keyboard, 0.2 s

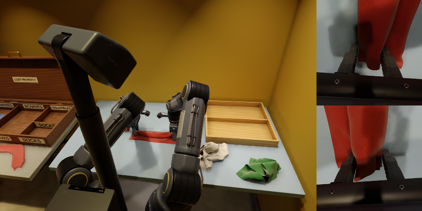R 43 841 908, 0 100 0, 17 0 99, 42. L -196 841 963, 0 100 0, -17 -1 -99, 37. Base. Camera 1634, -4 56 83, 100 7 0

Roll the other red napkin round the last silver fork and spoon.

R> r1 x5
